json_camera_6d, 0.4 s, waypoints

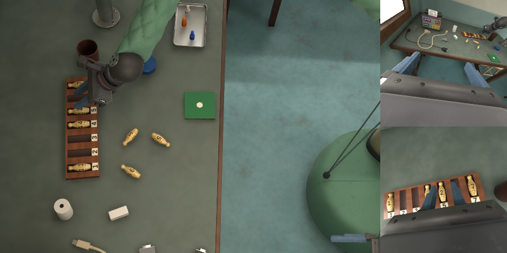R -312 -78 1474, -71 38 59, -10 -89 45, 34. L 319 304 1146, -94 5 32, 10 -88 45, 110. Camera 1351, 4 -46 -89
{"right": {"position": [-0.312, -0.078, 1.474], "rotation": [-0.693, -0.262, -0.672, -0.098, -0.889, 0.447], "gripper": 0.034}, "left": {"position": [0.319, 0.304, 1.146], "rotation": [-0.312, -0.463, -0.830, 0.105, -0.885, 0.454], "gripper": 0.110}}

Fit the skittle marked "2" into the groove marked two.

{"right": {"position": [-0.310, -0.063, 1.476], "rotation": [-0.692, -0.263, -0.673, -0.101, -0.887, 0.450], "gripper": 0.034}, "left": {"position": [0.321, 0.303, 1.145], "rotation": [-0.310, -0.463, -0.830, 0.104, -0.884, 0.455], "gripper": 0.110}}
